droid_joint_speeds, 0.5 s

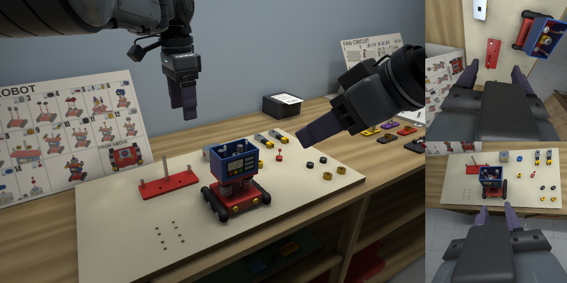R joints -52 23 -54 111 40 -6 -9, 74 -44 253, 65 27 -71, 38 -92 0, 38. L joints -10 3 -17 101 -27 -90 -36, 332 114 224, -1 0 -100, -98 -18 1, 75. Torso joints 760. Base. Camera -219 195 430, 85 -23 -47, -28 -96 -4

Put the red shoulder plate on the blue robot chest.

[0.00, 0.00, 0.00, 0.00, 0.00, 0.00, 0.00, 0.60, 0.34, 0.11, -0.02, -0.77, 0.08, 0.54, -0.08, 0.17, 0.000, 0.000, 0.000, 0.000]
